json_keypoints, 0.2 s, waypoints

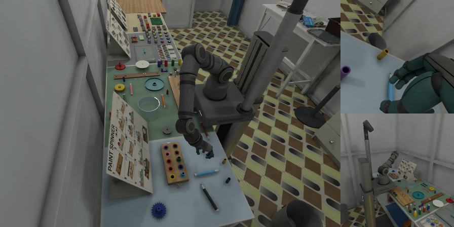R 243 367 90, 0 0 -100, -87 49 0, 28, tips 12 19 104, 20 59 105, 6 60 105. Base. Camera 519 758 858, -16 -65 -74, -98 19 5
{"arm": {"points": [243.8, 367.1, 209.6, 264.2, 355.0, 89.6, 222.2, 378.4, 89.7], "thumb": [12.3, 18.9, 104.3], "index": [19.8, 59.2, 105.4], "middle": [5.5, 60.0, 105.4]}, "base": [0.0, 0.0, 0.000]}

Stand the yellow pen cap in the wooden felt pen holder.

{"arm": {"points": [146.0, 384.1, 208.1, 167.7, 374.2, 88.0, 123.5, 395.0, 88.2], "thumb": [12.4, 18.7, 104.2], "index": [20.2, 59.4, 105.4], "middle": [5.5, 60.1, 105.4]}, "base": [0.6, -0.3, 0.000]}
